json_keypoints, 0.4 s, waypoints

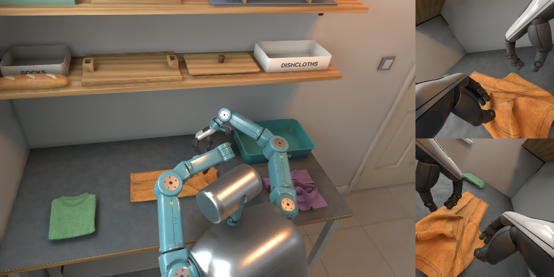R 651 -211 912, -15 9 -98, 51 86 0, 21, tips 15 29 124, 21 65 125, 4 65 125. L 544 -123 912, 11 -13 -99, -77 -64 0, 21, tips 15 -29 124, 21 -65 125, 4 -65 126. Base. Camera -243 492 1950, 59 -48 -64, -59 -81 7
{"right": {"points": [669.4, -222.3, 1030.5, 640.8, -229.1, 912.4, 661.5, -193.7, 912.4], "thumb": [15.3, 28.9, 124.3], "index": [21.0, 64.7, 125.5], "middle": [4.4, 65.0, 125.3]}, "left": {"points": [531.3, -107.5, 1029.8, 528.7, -136.5, 911.6, 560.0, -110.3, 911.5], "thumb": [15.1, -29.0, 124.2], "index": [21.1, -64.6, 125.1], "middle": [4.4, -65.1, 125.8]}, "base": [0.0, 0.0, 0.000]}

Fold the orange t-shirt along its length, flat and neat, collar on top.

{"right": {"points": [693.1, -185.3, 1020.7, 673.3, -199.3, 901.0, 700.7, -163.6, 900.8], "thumb": [15.3, 26.9, 124.3], "index": [21.0, 66.7, 125.5], "middle": [4.4, 67.0, 125.3]}, "left": {"points": [536.7, -82.3, 1028.9, 517.4, -93.7, 908.9, 560.6, -81.9, 909.2], "thumb": [15.1, -27.0, 124.2], "index": [21.1, -66.6, 125.1], "middle": [4.4, -67.1, 124.8]}, "base": [0.1, 0.2, 0.000]}
